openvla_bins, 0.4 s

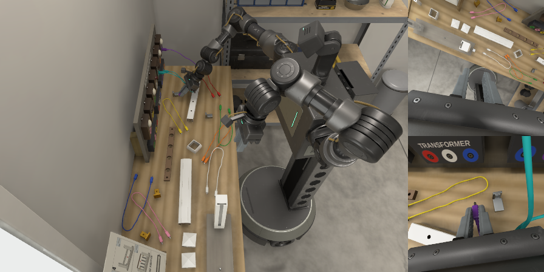R -131 -249 1735, -62 60 50, -30 -77 56, 12. L 110 24 929, -20 60 77, -16 -80 58, 26. Base. Camera 2101, 0 -59 -81

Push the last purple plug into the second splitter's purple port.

125 77 80 123 119 151 0 128 128 128 128 128 128 61 128 128 128
